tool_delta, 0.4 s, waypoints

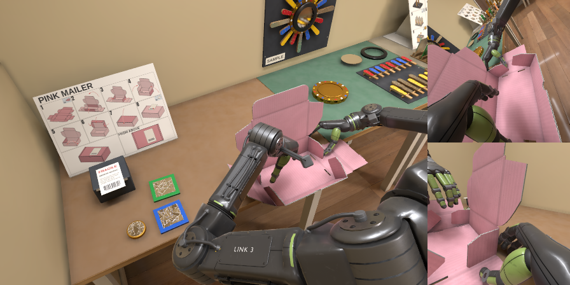R 310 766 733, -55 68 -48, -82 -35 45, 53, tips 28 15 124, 20 84 126, 4 81 125, -13 77 122, -27 78 109. L 159 671 567, -3 100 3, -65 0 -76, 96, tips 15 12 123, 21 -102 125, 4 -106 125, -12 -107 122, -28 -105 102. Base. Camera 786, -5 70 71, 100 8 0

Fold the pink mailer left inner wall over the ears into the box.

R497497508500499499501t488497500i500497500m500500500r500500500l500500500 L475571474513509428499t501500500i500496499m500500500r500500500l500500500 B500500500
